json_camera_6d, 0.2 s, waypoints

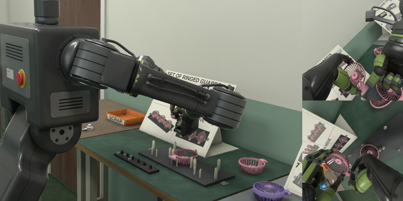R 86 67 1494, -61 -7 79, 37 86 36, 0, tips 17 35 106, 20 55 109, 7 45 63, -10 43 56, -22 42 51. L 128 31 1524, 28 92 28, -92 33 -18, 83, tips 7 5 124, 23 -92 126, 6 -95 126, -10 -43 56, -22 -42 51. Base. Camera 555, 3 -97 -22
{"right": {"position": [0.086, 0.067, 1.494], "rotation": [0.698, -0.513, 0.500, 0.368, 0.855, 0.365], "gripper": 0.000, "thumb": [0.017, 0.035, 0.106], "index": [0.020, 0.055, 0.109], "middle": [0.007, 0.045, 0.063], "ring": [-0.010, 0.043, 0.056], "little": [-0.022, 0.042, 0.051]}, "left": {"position": [0.128, 0.031, 1.524], "rotation": [0.263, 0.207, -0.942, -0.924, 0.335, -0.185], "gripper": 0.083, "thumb": [0.007, 0.005, 0.124], "index": [0.023, -0.092, 0.126], "middle": [0.006, -0.095, 0.126], "ring": [-0.010, -0.043, 0.056], "little": [-0.022, -0.042, 0.051]}, "base": [0.000, 0.000, 0.000]}

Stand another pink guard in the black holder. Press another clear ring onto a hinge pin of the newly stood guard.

{"right": {"position": [0.081, 0.064, 1.498], "rotation": [0.726, -0.427, 0.539, 0.291, 0.901, 0.322], "gripper": 0.000, "thumb": [0.018, 0.044, 0.101], "index": [0.021, 0.045, 0.104], "middle": [0.007, 0.045, 0.063], "ring": [-0.011, 0.043, 0.056], "little": [-0.022, 0.042, 0.051]}, "left": {"position": [0.130, 0.032, 1.519], "rotation": [0.272, 0.194, -0.942, -0.920, 0.341, -0.196], "gripper": 0.068, "thumb": [0.027, -0.030, 0.126], "index": [0.021, -0.076, 0.126], "middle": [0.005, -0.079, 0.125], "ring": [-0.010, -0.043, 0.055], "little": [-0.021, -0.042, 0.051]}, "base": [0.000, 0.000, 0.000]}
